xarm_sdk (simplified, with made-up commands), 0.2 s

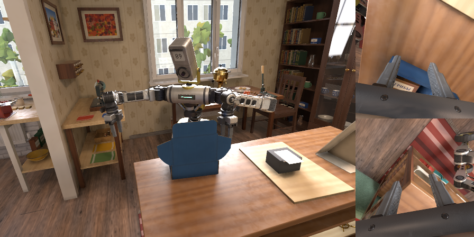R 476 -313 164, 0 9 -100, -100 -1 0, 50. L 364 288 156, 0 0 -100, 75 66 0, 50. Base. Camera 1364 361 636, -88 -30 -36, -31 95 -4
right.set_servo_cartesian([476.2, -312.6, 163.6, -179.9, 5.1, -89.7])
right.set_gripper_position(388)
left.set_servo_cartesian([364.4, 288.5, 155.6, -180.0, -0.1, 131.7])
left.set_gripper_position(383)
base.move(0.0, 0.0, 0.0)

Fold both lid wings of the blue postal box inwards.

base.move(0.0, 0.0, 1.3)
